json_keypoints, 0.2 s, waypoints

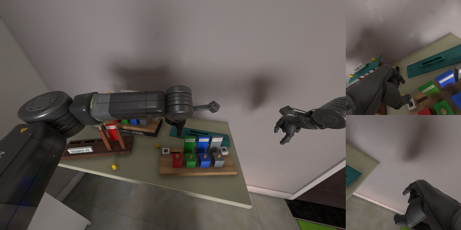R 498 -466 119, 0 0 -100, 95 -31 0, 37, tips 15 11 124, 15 83 126, 6 43 74, -10 40 66, -21 39 59. L 481 -12 162, 3 1 -100, -100 -9 -3, 18, tips 15 -24 124, 15 -70 125, 6 -43 71, -10 -41 63, -22 -40 57. Base. Camera 121 -1 497, 81 2 -58, 3 -100 0
{"right": {"points": [498.6, -466.1, 239.2, 470.8, -457.2, 119.4, 525.4, -474.7, 119.1], "thumb": [15.0, 10.8, 124.4], "index": [15.4, 82.8, 125.7], "middle": [5.8, 43.4, 73.8], "ring": [-9.9, 40.0, 65.8], "little": [-21.1, 39.0, 59.4]}, "left": {"points": [477.5, -13.6, 281.9, 462.0, -14.0, 161.4, 500.0, -10.5, 162.5], "thumb": [14.8, -23.8, 124.4], "index": [14.9, -70.3, 125.5], "middle": [6.2, -43.4, 71.3], "ring": [-10.3, -41.1, 63.3], "little": [-21.6, -39.5, 57.3]}, "base": [0.0, 0.0, 0.000]}

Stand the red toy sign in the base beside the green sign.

{"right": {"points": [498.9, -465.5, 239.9, 471.4, -456.5, 120.0, 525.7, -474.0, 119.8], "thumb": [15.0, 10.9, 124.4], "index": [15.4, 83.0, 125.7], "middle": [5.8, 43.4, 73.9], "ring": [-9.9, 40.0, 65.9], "little": [-21.6, 39.1, 59.7]}, "left": {"points": [490.2, 45.2, 289.8, 473.6, 44.8, 169.5, 511.3, 48.5, 170.2], "thumb": [14.9, -23.1, 124.4], "index": [14.8, -69.9, 125.4], "middle": [6.2, -43.4, 73.3], "ring": [-10.3, -40.7, 64.7], "little": [-21.5, -39.4, 58.6]}, "base": [0.0, 0.1, 0.000]}
